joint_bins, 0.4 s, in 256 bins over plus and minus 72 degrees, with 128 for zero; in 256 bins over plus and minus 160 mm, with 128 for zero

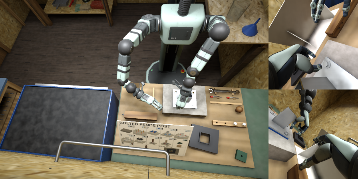R joints 113 23 -2 81 -67 -4 -61, 589 -135 145, 31 53 -79, 39 68 62, 81, tips 13 -10 103, 18 89 104, 3 90 105, -11 90 102. L joints 132 -11 23 95 14 1 2, 570 11 121, 0 0 -100, -97 24 0, 18, tips 13 -18 104, 13 -60 105, 5 -37 62, -8 -33 56. Torso joints 708. Base. Camera 889 -161 1136, -38 -12 -92, -10 99 -9

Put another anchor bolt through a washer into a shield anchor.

128 128 128 128 128 128 128 255 128 128 128 128 128 128 128 128 128 128 128 128 120 136 118 110 129 117 127 62 128 128 128 128 128 128 128 128 128 128 128 128 128 128 128 128
